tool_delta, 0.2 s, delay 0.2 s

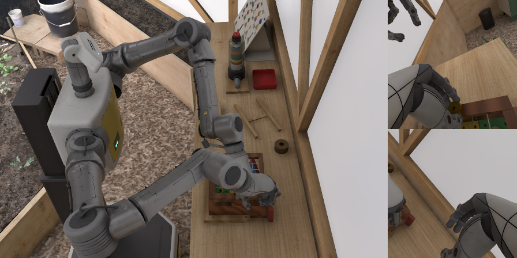R 114 995 731, 0 100 -1, 95 0 32, 38, tips 14 23 134, 26 77 135, 7 78 135, -11 43 71. L 68 1131 881, 0 100 0, -33 0 94, 19, tips 16 -32 134, 26 -67 135, 6 -67 135, -11 -43 68. Base. Camera 1268, -5 69 73, 100 7 0

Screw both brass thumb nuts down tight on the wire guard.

R500501500500500500499t500500500i500500500m500500500r500500500 L500501500500500529484t503470488i498516494m500513494r500499495 B500500500
